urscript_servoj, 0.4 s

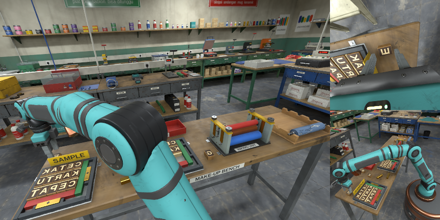R joints -32 27 72 0 80 132, 791 463 55, 0 0 -100, 99 -16 0, 52. Camera 71 209 498, 82 -37 -43, -43 -90 -5
servoj([-0.5662, 0.4745, 1.2590, -0.0053, 1.4012, 2.2978])
rq_move(135)

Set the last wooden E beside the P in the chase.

servoj([-0.5650, 0.4766, 1.2857, -0.0056, 1.3737, 2.2880])
